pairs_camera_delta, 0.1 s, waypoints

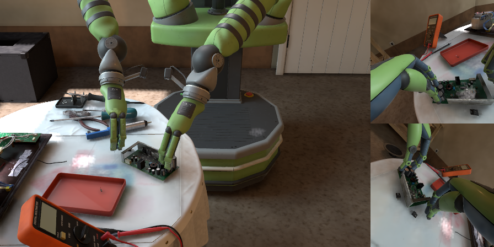R -179 54 1014, -10 92 38, 17 39 -90, 0, tips 14 38 145, 24 45 144, 6 46 145. L -38 83 944, -22 84 49, 26 -43 86, 24, tips 15 -19 147, 24 -55 146, 6 -61 143. Camera 604, -2 -85 -52

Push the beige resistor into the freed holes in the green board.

R: position x=+0 y=-2 z=-1 rotation rx=-4.8 ry=-1.8 rz=+3.1 thumb thumb_x=+1 thumb_y=+7 thumb_z=-1 index index_x=-1 index_y=-4 index_z=-2 middle middle_x=+0 middle_y=-4 middle_z=-2 | L: position x=+0 y=+3 z=+1 rotation rx=-0.2 ry=+0.0 rz=-0.1 grip=-16 thumb thumb_x=+6 thumb_y=-38 thumb_z=-3 index index_x=-7 index_y=+32 index_z=-17 middle middle_x=+0 middle_y=+13 middle_z=-6
